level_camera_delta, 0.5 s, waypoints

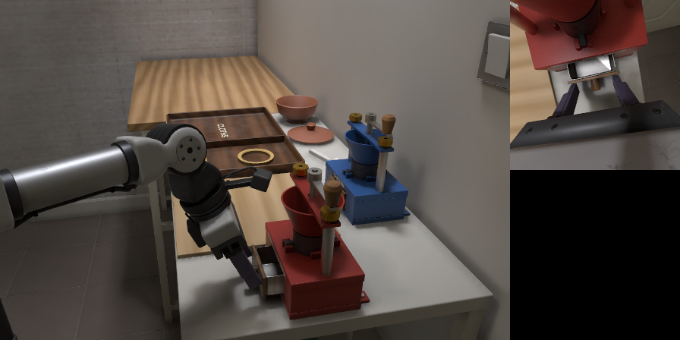R -14 433 555, 41 91 7, 20 -1 -98, 62. Camera 1328, 0 44 90, 100 1 0

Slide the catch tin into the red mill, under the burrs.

R528500505501501500500
